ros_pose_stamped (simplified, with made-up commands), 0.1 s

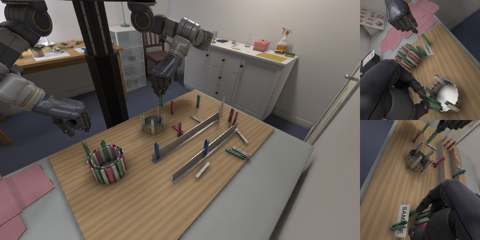R 478 -121 128, 0 0 -100, -7 100 0, 14, tips 15 27 124, 15 67 125, 6 43 74, -10 40 66, -22 39 59. L 410 169 167, 3 -4 -100, -37 93 -5, 0, tips 16 -36 123, 17 -57 125, 7 -45 63, -10 -43 56, -22 -41 51. Base. Camera 942 -14 473, -70 36 -61, 42 90 4
right_pose: {position: {x: 0.4784, y: -0.1214, z: 0.1280}, orientation: {x: -0.034, y: 0.999, z: 0.000, w: 0.002}}
right_gripper: {position: 0.0136}
right_thumb: {thumb_x: 0.0149, thumb_y: 0.0267, thumb_z: 0.1242}
right_index: {index_x: 0.0154, index_y: 0.0671, index_z: 0.1254}
right_middle: {middle_x: 0.0061, middle_y: 0.0435, middle_z: 0.0742}
right_ring: {ring_x: -0.0098, ring_y: 0.0400, ring_z: 0.0662}
right_little: {little_x: -0.0216, little_y: 0.0393, little_z: 0.0594}
left_pose: {position: {x: 0.4103, y: 0.1686, z: 0.1669}, orientation: {x: -0.191, y: 0.981, z: -0.024, w: 0.008}}
left_gripper: {position: 0.0000}
left_thumb: {thumb_x: 0.0160, thumb_y: -0.0361, thumb_z: 0.1234}
left_index: {index_x: 0.0169, index_y: -0.0573, index_z: 0.1252}
left_middle: {middle_x: 0.0067, middle_y: -0.0448, middle_z: 0.0632}
left_ring: {ring_x: -0.0102, ring_y: -0.0425, ring_z: 0.0562}
left_little: {little_x: -0.0218, little_y: -0.0413, little_z: 0.0513}
base: {forward: 0.0000, left: 0.0000, turn_left: 0.000}

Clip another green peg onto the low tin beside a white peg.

right_pose: {position: {x: 0.4785, y: -0.1219, z: 0.1048}, orientation: {x: -0.023, y: 1.000, z: -0.002, w: -0.002}}
right_gripper: {position: 0.0134}
right_thumb: {thumb_x: 0.0147, thumb_y: 0.0267, thumb_z: 0.1242}
right_index: {index_x: 0.0148, index_y: 0.0675, index_z: 0.1247}
right_middle: {middle_x: 0.0061, middle_y: 0.0437, middle_z: 0.0735}
right_ring: {ring_x: -0.0098, ring_y: 0.0399, ring_z: 0.0659}
right_little: {little_x: -0.0210, little_y: 0.0393, little_z: 0.0588}
left_pose: {position: {x: 0.4114, y: 0.1690, z: 0.1556}, orientation: {x: -0.166, y: 0.986, z: -0.024, w: 0.007}}
left_thumb: {thumb_x: 0.0182, thumb_y: -0.0503, thumb_z: 0.1183}
left_index: {index_x: 0.0188, index_y: -0.0423, index_z: 0.1195}
left_middle: {middle_x: 0.0067, middle_y: -0.0443, middle_z: 0.0632}
left_ring: {ring_x: -0.0103, ring_y: -0.0428, ring_z: 0.0558}
left_little: {little_x: -0.0212, little_y: -0.0406, little_z: 0.0516}
